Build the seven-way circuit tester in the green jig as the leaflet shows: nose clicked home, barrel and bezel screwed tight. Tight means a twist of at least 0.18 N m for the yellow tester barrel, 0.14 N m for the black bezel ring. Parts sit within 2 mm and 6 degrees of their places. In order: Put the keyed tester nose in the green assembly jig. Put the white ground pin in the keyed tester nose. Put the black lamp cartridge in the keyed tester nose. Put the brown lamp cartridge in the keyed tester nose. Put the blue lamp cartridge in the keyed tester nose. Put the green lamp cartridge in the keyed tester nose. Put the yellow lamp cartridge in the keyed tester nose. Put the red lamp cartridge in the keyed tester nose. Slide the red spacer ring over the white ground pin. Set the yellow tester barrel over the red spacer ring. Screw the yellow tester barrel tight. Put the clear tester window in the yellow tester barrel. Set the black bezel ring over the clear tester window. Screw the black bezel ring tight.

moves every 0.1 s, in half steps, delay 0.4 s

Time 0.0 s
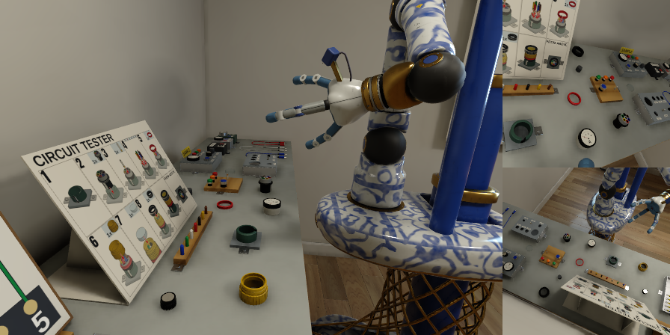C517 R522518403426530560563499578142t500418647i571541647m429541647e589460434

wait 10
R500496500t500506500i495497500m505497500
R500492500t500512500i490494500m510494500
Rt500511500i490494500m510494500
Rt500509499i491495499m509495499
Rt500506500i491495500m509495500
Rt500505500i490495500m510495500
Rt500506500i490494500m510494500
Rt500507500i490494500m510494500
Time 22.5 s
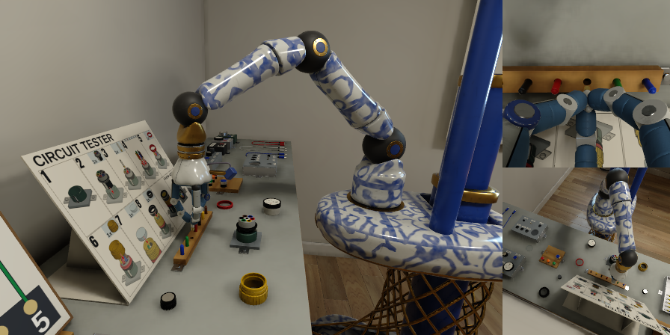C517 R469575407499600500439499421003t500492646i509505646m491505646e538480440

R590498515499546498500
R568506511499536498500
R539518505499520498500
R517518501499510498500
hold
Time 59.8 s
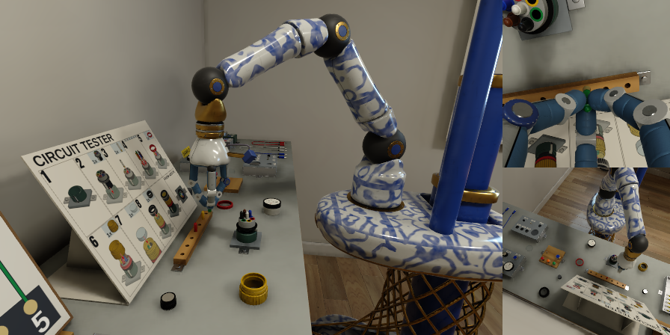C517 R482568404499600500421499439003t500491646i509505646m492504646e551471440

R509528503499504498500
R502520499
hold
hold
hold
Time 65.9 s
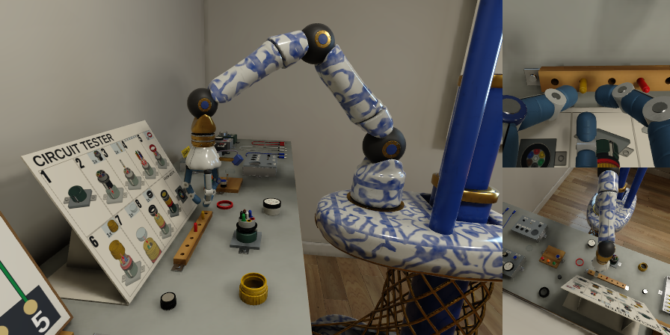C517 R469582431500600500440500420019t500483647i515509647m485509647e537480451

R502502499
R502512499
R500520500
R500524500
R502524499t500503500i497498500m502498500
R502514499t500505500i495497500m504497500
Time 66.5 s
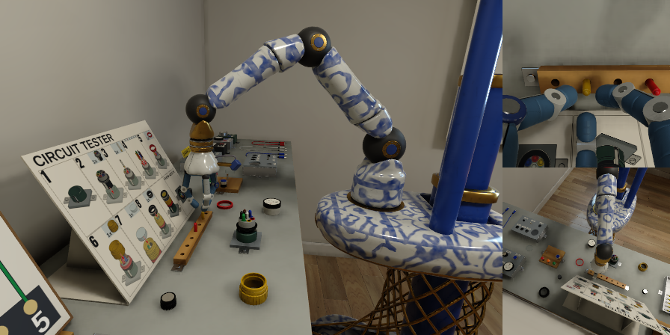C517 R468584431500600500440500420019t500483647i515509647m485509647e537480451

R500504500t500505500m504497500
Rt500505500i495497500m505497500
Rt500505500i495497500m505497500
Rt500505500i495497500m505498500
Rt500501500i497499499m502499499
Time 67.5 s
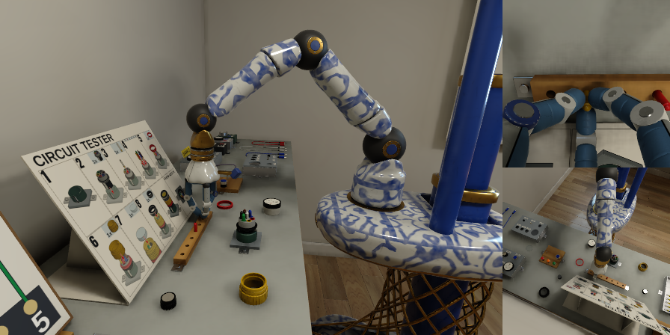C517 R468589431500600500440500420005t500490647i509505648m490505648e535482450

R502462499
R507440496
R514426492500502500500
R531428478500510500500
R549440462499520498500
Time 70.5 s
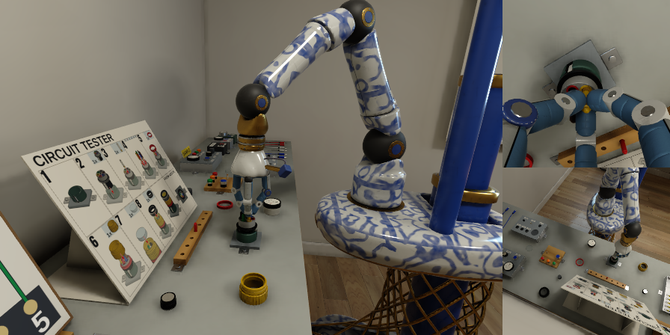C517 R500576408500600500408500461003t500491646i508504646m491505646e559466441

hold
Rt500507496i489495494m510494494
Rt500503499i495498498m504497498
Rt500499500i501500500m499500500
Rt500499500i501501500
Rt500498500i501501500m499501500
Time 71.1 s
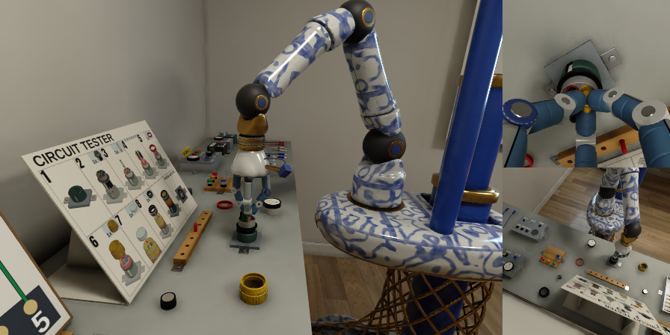C517 R500576408500600500408500461003t500491646i508505646m491505646e559466441

Rt500498500i502501500m498501500
hold
Rm497502500
hold
R500494500
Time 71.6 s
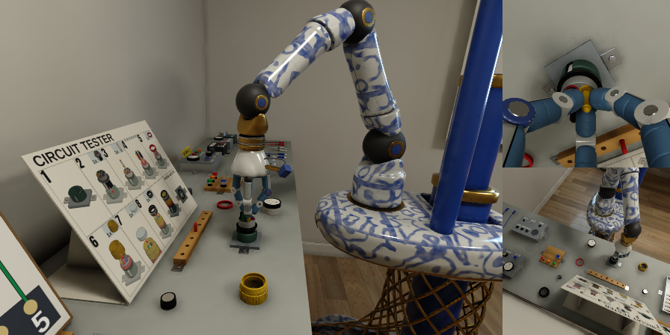C517 R500576408500600500408500461007t500488646i510506647m490505646e559466441

R498488501t500501500i498499500m499501501
R499484502t500504500i495498500m502499501
R501482502m503499501
R500486500t500504500i495497499m504498500
Rt500504501i495497500m505498500
R500504500t500504501m505497500
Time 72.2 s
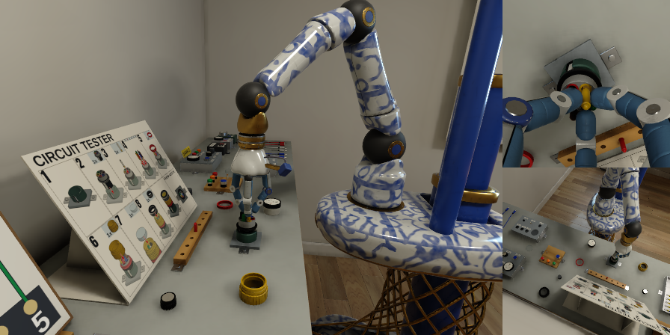C517 R500573408500600500408500461009t500489646i510506647m488507646e560466441

R500510500t500504500m505497500
R500514500t500503498i496497497m503498498
R500520500t500506496i491494494m508495494
R500522500i492494495m507496495
R501524502i494494496
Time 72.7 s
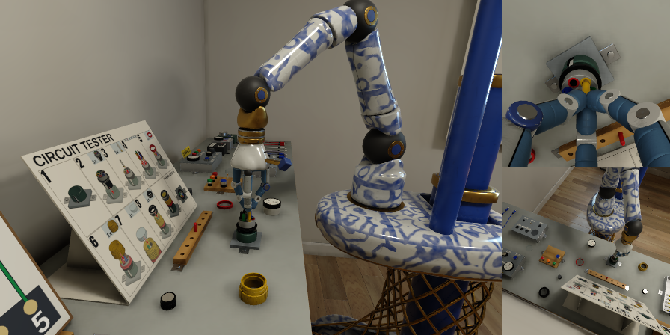C517 R500572408500600500408500461000t500493648i506504648m492505648e560466442

R501526502
R500524500
R501524502
R501524502
R501524502
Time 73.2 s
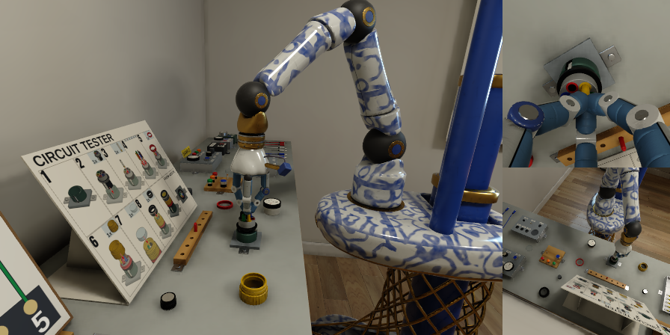C517 R500575408500600500408500461000t500494646i504504646m493504646e559466441

hold
hold
R501506502
R497488503499498498500
R481480506500490500500
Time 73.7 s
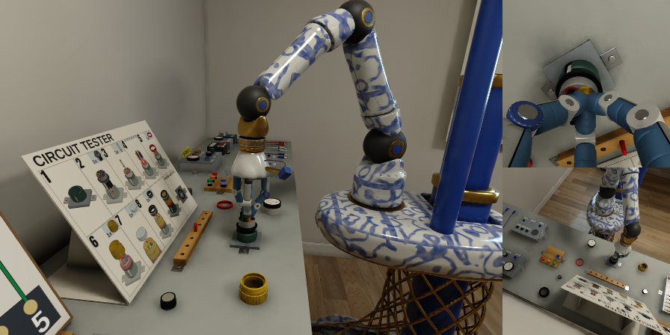C517 R500577408499600500408499461000t500494646i504504646m494502645e558467441

R463478509500482500500t500503498i496497497m504499498
R439488512500470500500t500501500i499499499m501500500
R417498516500458500500t500497500i503501500m497502500
R407504517500454500500t500492500i508504500m493505500
R407510517501454502500t500490500i509504500m493505500
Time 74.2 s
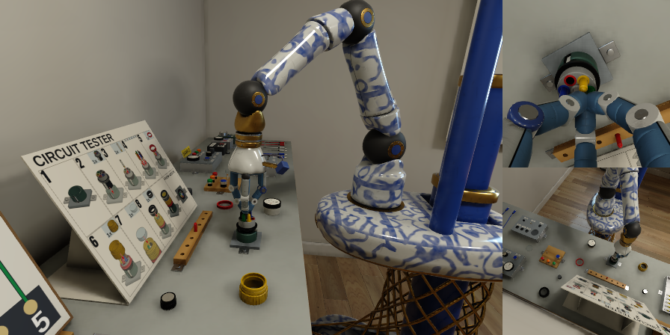C517 R494573409500600500413500451000t500493647i505504647m493503646e557467442

R419528516501464502500t500492500
R435544513501476502500i504502500
R458544506501488502500
R480534502
R494520500
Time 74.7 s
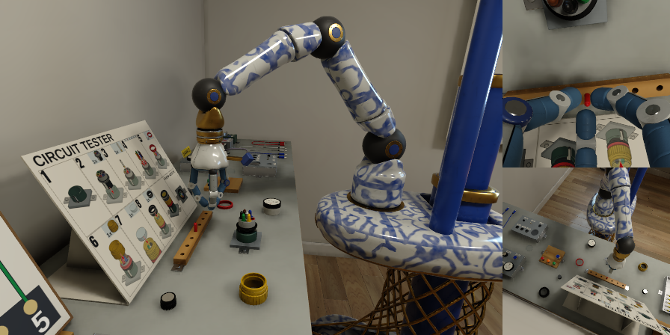C517 R472576413501600500436500423016t500484647i513508647m486508647e540478444

R498506501
hold
hold
R502510499
R502522499
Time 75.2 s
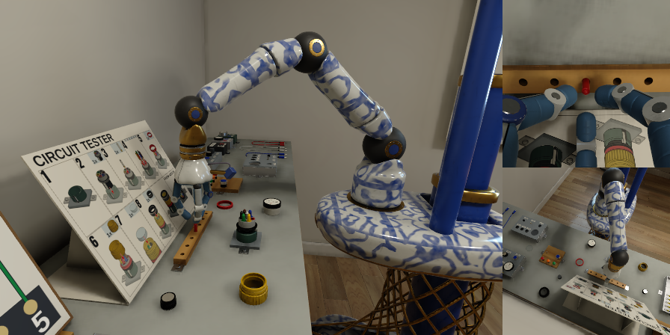C517 R466583414500600500440500420019t500482647i515509647m485509647e533484443

R502526499
R502524501t500503500i497498500m503498500
R502514501t500505500i495497500m505497500
Rt500505500
Rt500505500i495497500m505497500
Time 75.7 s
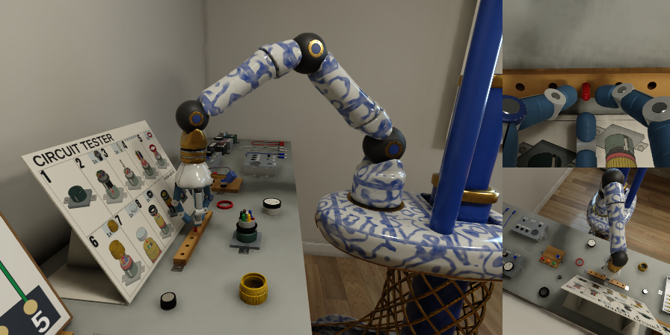C517 R466588414500600500440500420019t500482647i515509647m485509647e532485443

Rt500505500i495497500m505497500
Rt500505500i495497500m505497500
Rt500502499i497498498m503498498
Rt500505496i492495494m508495494
Rt500509494i488493491m512493491
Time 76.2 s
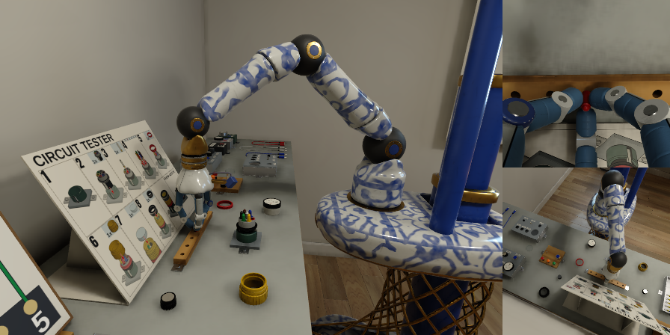C517 R467589415500600500440500420006t500489647i509505647m490505647e532486443

Rt500510495i487493492m513493492
R500496500t500510495
R500482500i488494493
R500464500m512493493
R506444500i488493493
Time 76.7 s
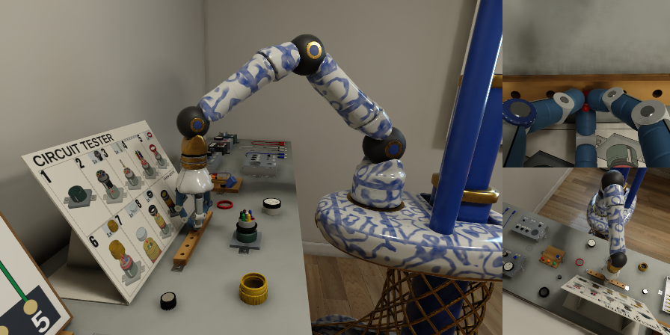C517 R467589415500600500440500420003t500490646i508504646m492504646e532486443

R516432499
R534430496500508500500
R553436495500518500500
R575458492500530500500
R593484491499540498500
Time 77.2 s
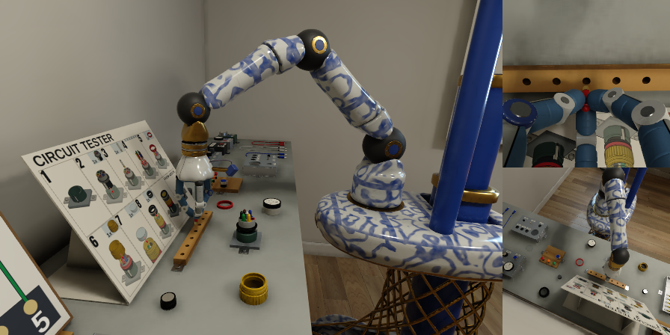C517 R468577414499600500440500420003t500490646i508505646m492505646e537480444

R598496492499546498500
R595500491499544498500
R579506491499536498500
R557514494499528498500
R530524497499516498500
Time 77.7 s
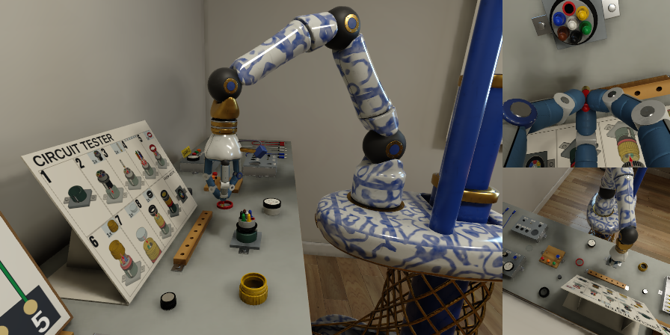C517 R489568412499600500419499442003t500490646i508505646m492505646e556467444

R510528499
R500518500
R500506500
hold
hold
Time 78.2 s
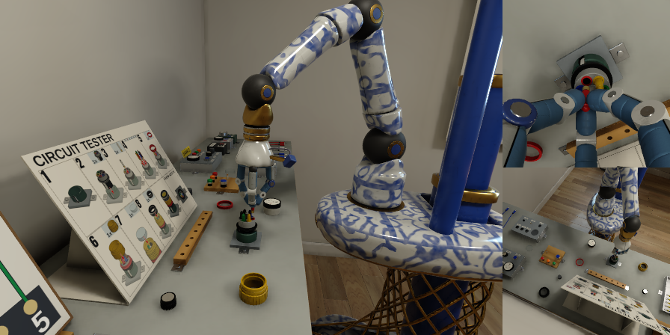C517 R502572411499600500408499461003t500490646i508505646m492505646e563464443

R498502499
R498506499
R498508499
R500508500
R500508500
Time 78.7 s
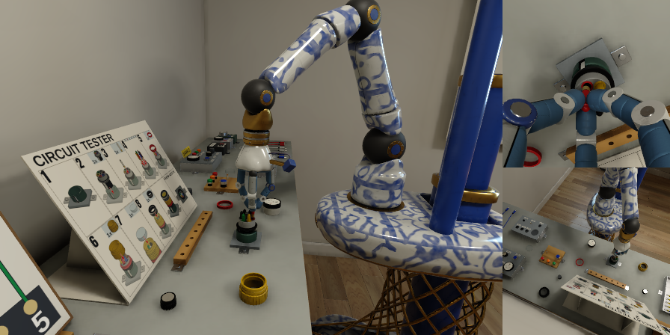C517 R502573411499600500408499460003t500490646i508505646m492505646e562465443

R500508500
hold
hold
hold
R500500500
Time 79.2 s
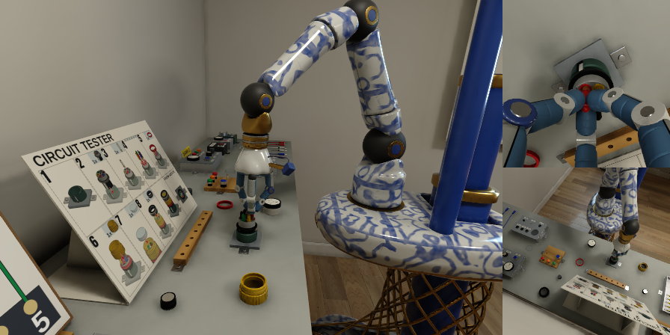C517 R502575411499600500408499460003t500490646i508505646m492505646e561465442

hold
hold
hold
R500500500
hold
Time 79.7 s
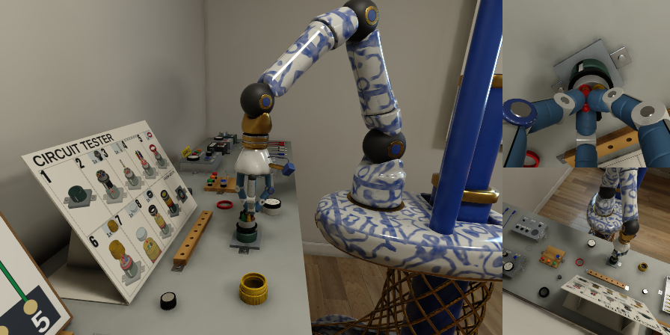C517 R502575411499600500408499460003t500490646i508504646m492505646e561465442

hold
hold
Rt500506497i492495495m508495495
Rt500502499i498499499m502498499
Rt500499500i501500500m499500500
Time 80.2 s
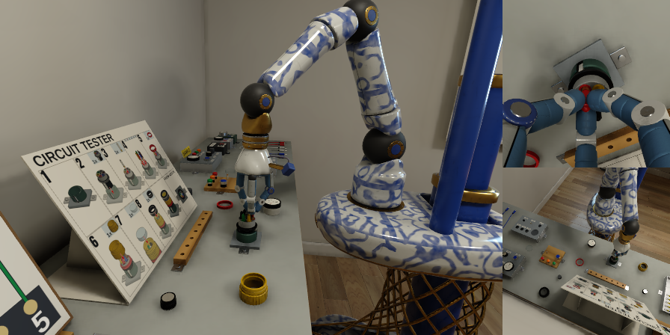C517 R502575411499600500408499460003t500490646i508505646m492505646e561465442

Rt500499500i501501500m499501500
Rt500498500i501501500m498501500
Rt500498500i502501500m498501500
Rt500498500i502502500m497501500
Ri502502500
R500498500i502502500m497502501
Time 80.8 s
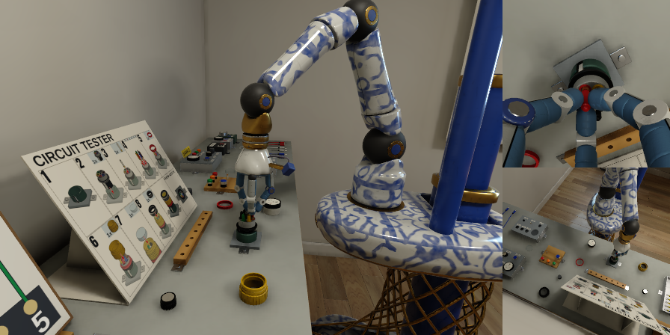C517 R502575410499600500408499460007t500488646i510505647m490506646e561465442

R501494502
R501488502t500503500i498499500m501499501
R501484502t500505500i496498500m504498500
R500484500t500505500m505497500
R500490500t500505500i496497500m505497500
Rt500505500i496497500m505497500
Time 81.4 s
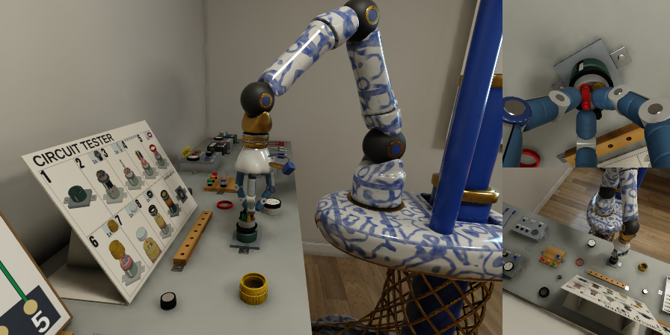C517 R502574411499600500408499460012t500487647i512507646m488507647e562465443

R500506500t500504500i496497500m505497499
R500512500t500502499i498499499m504498498
R500514500t500506497i493496496m508495495
R500520500i492495495m508495495
R500522500m507496496
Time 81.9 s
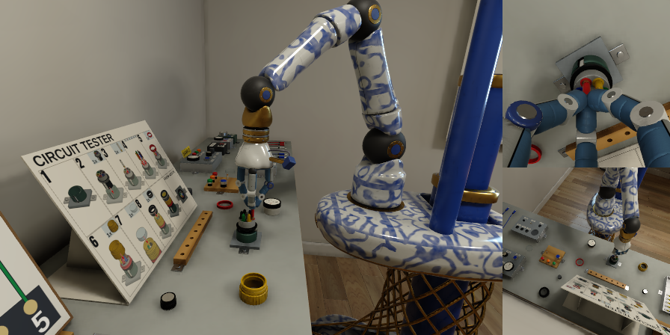C517 R502572411499600500408499460000t500493647i507504647m493504648e563464443

R498524501
R501528502i493495496m507495496
R501528502
R501526502
R498526501
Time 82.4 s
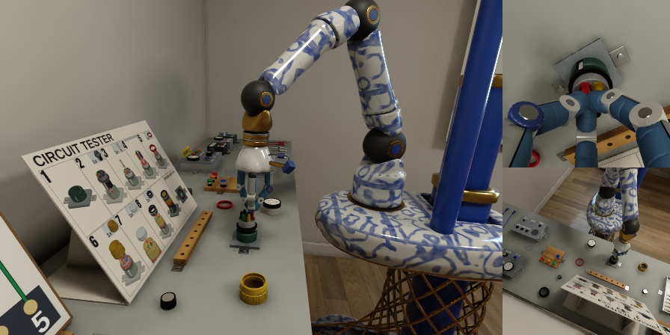C517 R502575410499600499408499460000t500494646i507504647m495503647e561465442

R498526501
hold
R498522501
hold
hold
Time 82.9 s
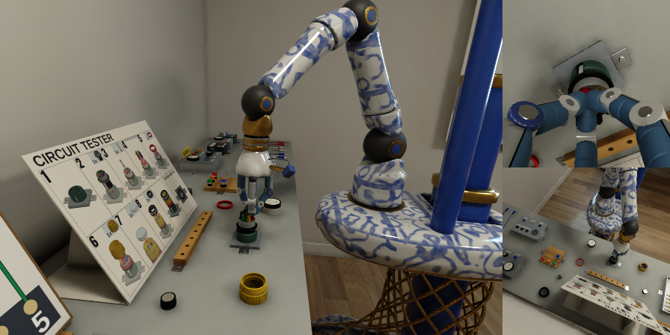C517 R502577411499600499408499460000t500494646i507503646m496502646e560465442

hold
hold
hold
hold
hold
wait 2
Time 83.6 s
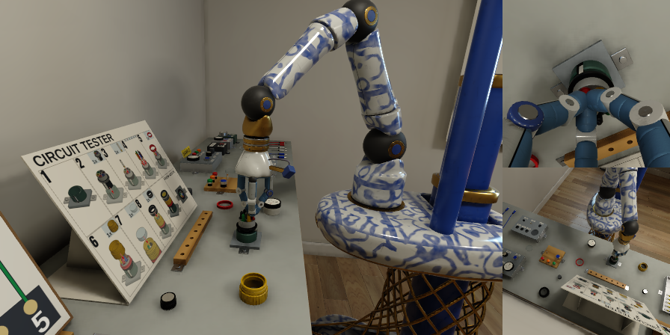C517 R502577411499600500408499460000t500494646i507503646m496502646e560465442

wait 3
R498502501
R497482503
R492468517498496507500
R490462536497490518500t500505497i494497497m506497496
R479472563496484530500t500496499i502502499m498501499
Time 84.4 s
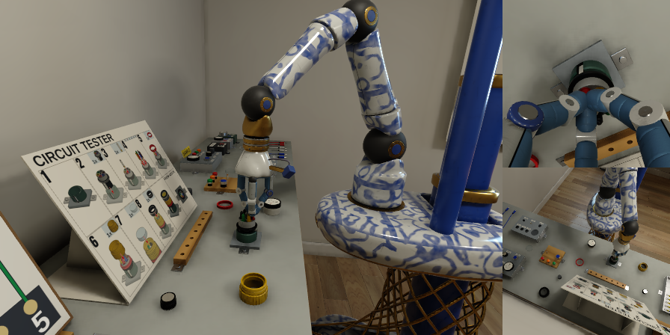C517 R502576411499600500408499460000t500494647i507503646m496502646e561465442

R469490586497478538500t500479501i518511501m482510501
R463500601502474535500t500472500i527517500m472516500
R460504604509474522500t500471500i526515501m473516501
R459514600512474507500t500483499m482510500
R458528598514476492500m492505499
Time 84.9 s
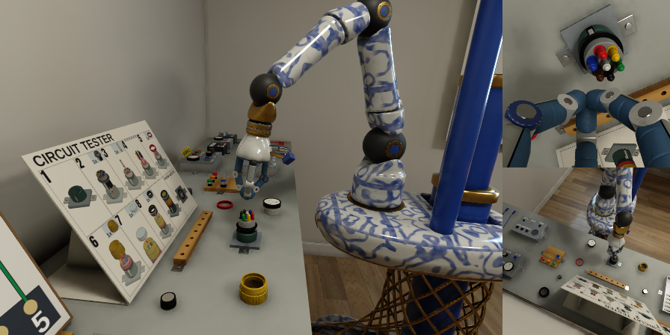C517 R496569424479598495416479450006t500488647i510505646m491505646e573461448

R459544594512478476500
R460556585509482466500
R467562566507486467500
R478560546505490474500
R490550524502496485500
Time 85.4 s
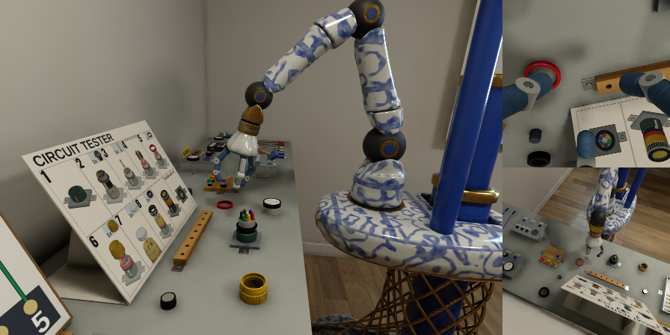C517 R485575451479598498431484430065t500459647i535520647m465520647e563464455

R497540509
R499522502
hold
hold
hold
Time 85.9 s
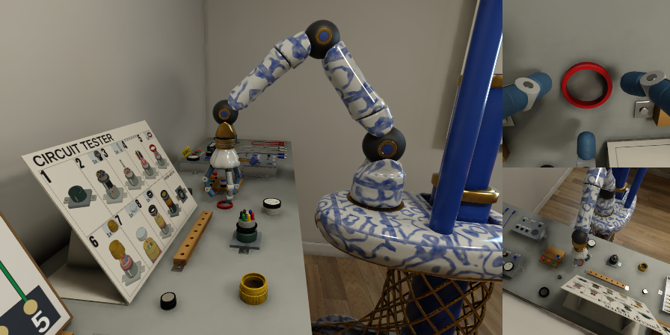C517 R481590462500600499435500424066t500459647i535520647m465521646e544475461

R501502498
R501506498
R501510498
R499512498
R500510500
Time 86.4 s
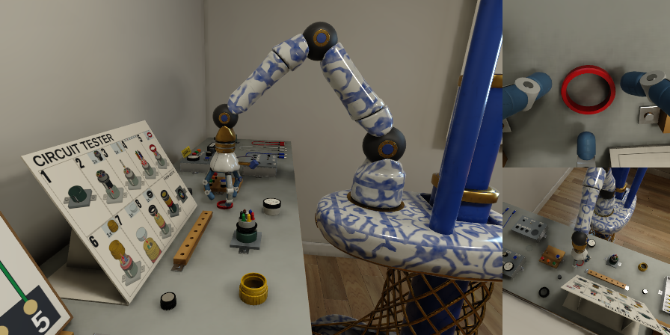C517 R481591462500600500435500424066t500459647i535520647m465521646e543475461

R500510500
R500510500
R500510500
R500510500
R500500500
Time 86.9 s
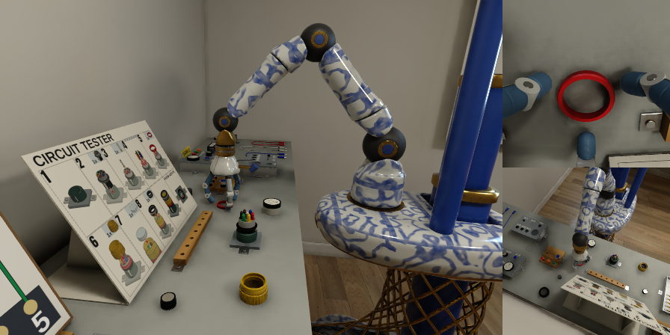C517 R481594462500600500435500424066t500459647i535520647m465521646e542476461

R500498500i500501500
hold
hold
hold
hold
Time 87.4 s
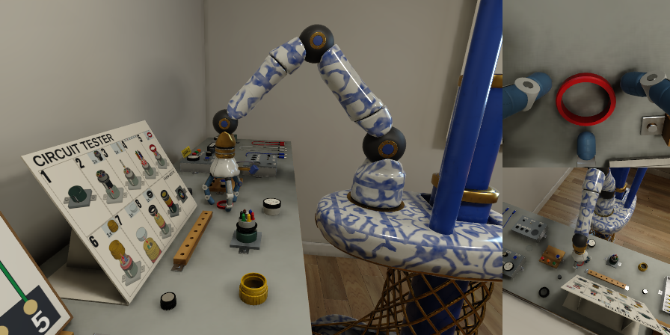C517 R481595462500600500435500424066t500459647i535520647m465521646e541477461

R502504501
R502506501t500503500i498498500m502499500
Rt500505500i496497500m504498500
hold
R500506500t500505500m504498500
Rt500505500i496497500m504498500
Rt500505500m504498500
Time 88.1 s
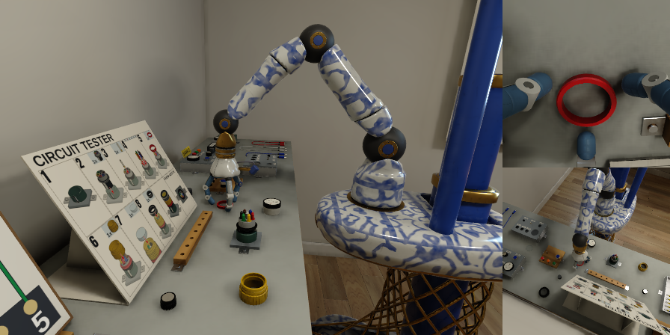C517 R481595462500600500435500424064t500461647i535521646m466520646e541477461

Rt500505500m504497500
Rt500506499i496498500m504497500
Ri496498500
Rt500506499i496498500m504498500
Rt500501500i499500500m501500500
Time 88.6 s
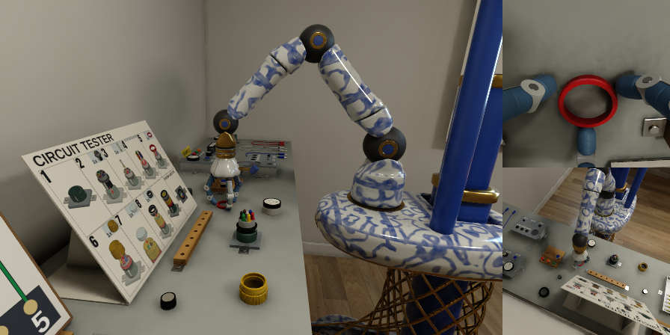C517 R481595462500600500435500424054t500464647i531518646m472517646e541477461

Rt500505499i493496499m507496498
Rt500510497i487493496m513493495
Rt500513496i483491494m517491493
R500502500t500513496m515491494
R500484500
R501460498500498500500
R506432486500494500500
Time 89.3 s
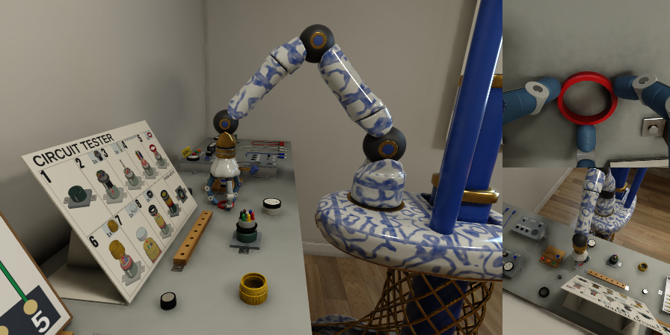C517 R481595462500600500435500424047t500468646i529516646m475514646e541477461

R513416467500488500500
R523424437500474500500
R530444412502460499500
R536462397501446498500
R539474392499438498500
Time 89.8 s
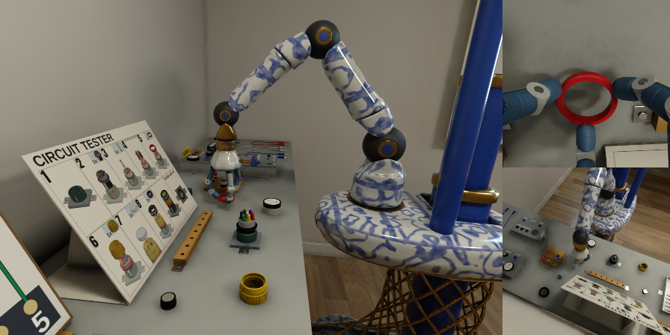C517 R482584460500600500437500422046t500469646i528517646m475514646e549471459

R539484392499440498500
R537488393499448498500i485490494m515492494
R536496402498462499500
R531502416498476501500
R520514442498488501500
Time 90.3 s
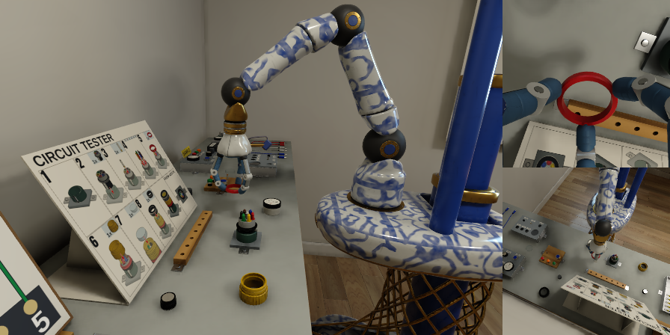C517 R491572434499600501478500402046t500469646i528517646m475514646e559466451

R510522470
R503516491499498498500
hold
hold
hold
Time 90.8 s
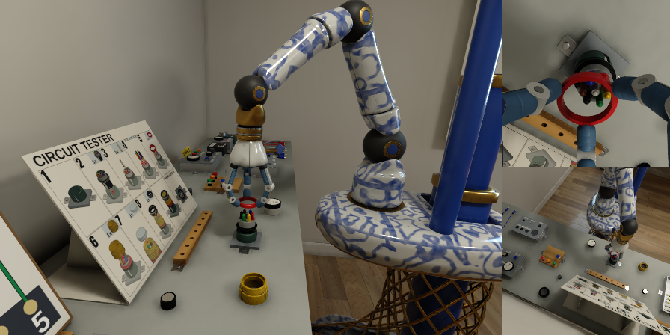C517 R499573412500600500505500400046t500469646i528516646m475514646e559466446

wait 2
R496502499
R493506496
R493508496
R498508499
R500510500
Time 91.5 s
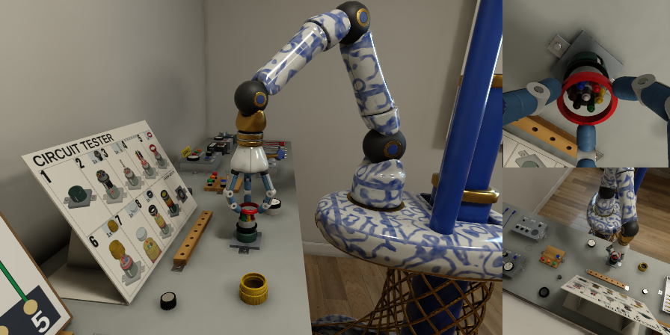C517 R499574411500600500506500400046t500469646i528516646m475514646e557466446

R500510500
R500510500
R500510500
R500510500
R500512500
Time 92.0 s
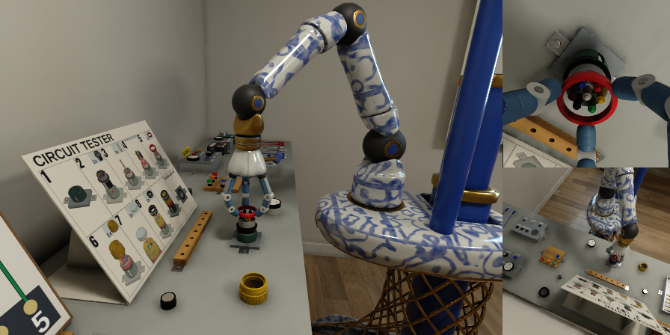C517 R498577411500600500506500400046t500469646i528516646m475514646e555468446

R500512500
R500510500
R500510500
R500510500
R500510500
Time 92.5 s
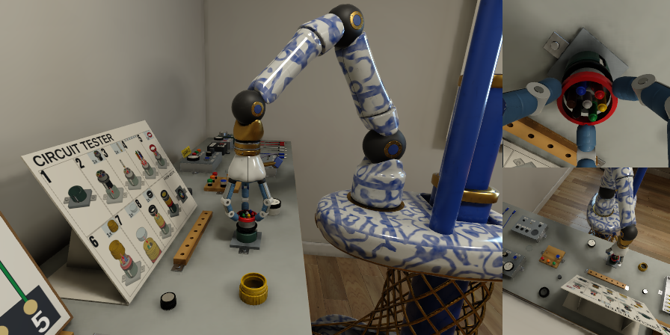C517 R498580411500600500506500400046t500469646i528516646m475514646e553468445

R500510500
R500512500
R500510500
R500500500
hold
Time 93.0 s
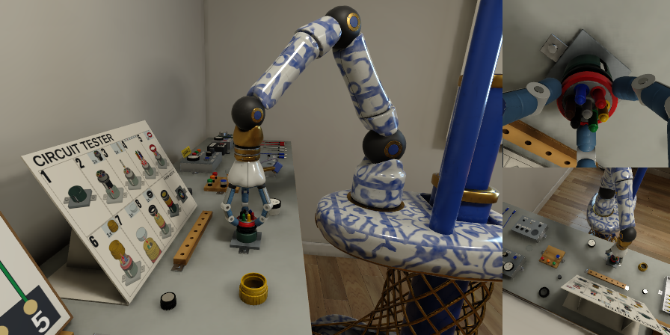C517 R498583411500600500506500400046t500469646i529516646m476514646e552469445

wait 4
Rt500512496i486490495m513492495
Rt500506498i493495498m506496498
Rt500499500i500500501m500500501
Ri501501500m499501500
Rt500499500i501501500m499501500
Rt500498500i501501499m498501499
Rt500497500i502501500m497502500
Rt500497500i503501500
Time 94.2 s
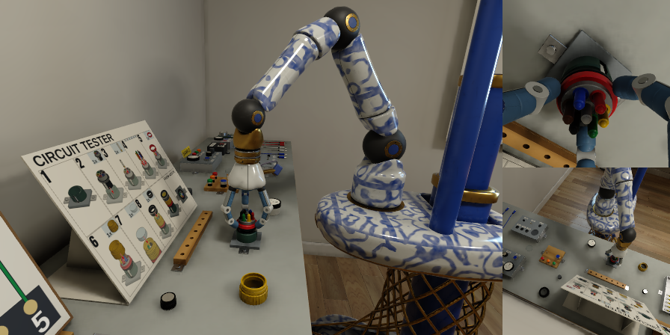C517 R498584411500600500506500400050t500467646i530517646m474515646e552470445

Ri502501500m496502500
Ri500501500m496502500
hold
Rt500499500
hold
Ri500500501
hold
